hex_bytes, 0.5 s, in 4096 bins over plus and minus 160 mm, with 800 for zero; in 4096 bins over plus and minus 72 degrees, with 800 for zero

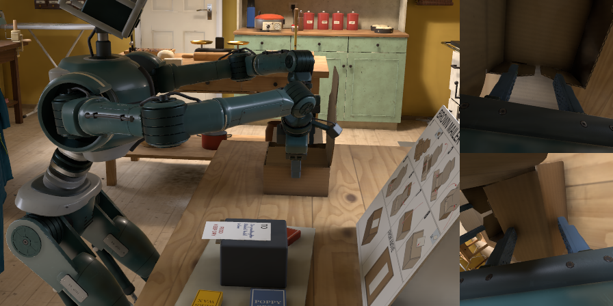R 159 417 1404, 7 82 57, -9 57 -81, 65. L 188 419 1614, 1 99 -13, -99 3 17, 56. Base. Camera 500, 0 27 96, 100 -1 0

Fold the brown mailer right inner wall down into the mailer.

7FA82E91D5138087FB85D8008008008008008007B2800800800
